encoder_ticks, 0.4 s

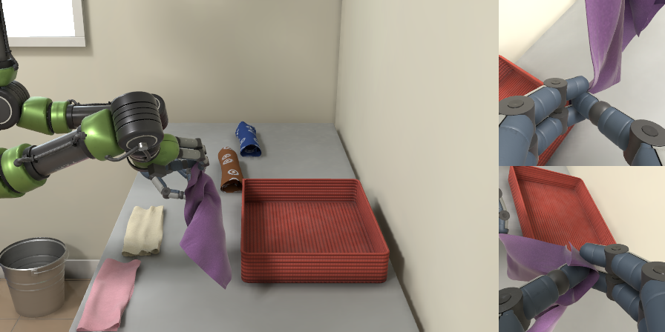R joints 5 4 110 51 -112 1, 548 -77 1153, 58 69 -44, 78 -30 55, 0, tips 0 -3 140, 12 7 144, -12 7 144. L joints 2 -7 99 51 -90 2, 518 69 1017, 68 -55 -48, -73 -54 -41, 0, tips 0 0 144, 12 -3 147, -12 0 146. Torso joints 815. Base. Camera 647 -1189 1587, 0 93 -37, 100 0 0
2101,2093,3298,2627,769,2057,0,0,-3,140,12,7,144,-12,7,144,2067,1971,3172,2623,1027,2076,0,0,0,144,12,-3,147,-12,0,146,815,0,0,2048

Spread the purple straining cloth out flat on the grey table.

2120,2055,3326,2557,788,1949,0,0,13,131,12,-8,137,-12,-9,136,2034,1953,3261,2500,1014,2089,0,0,-24,128,12,20,134,-12,19,134,815,0,0,2048
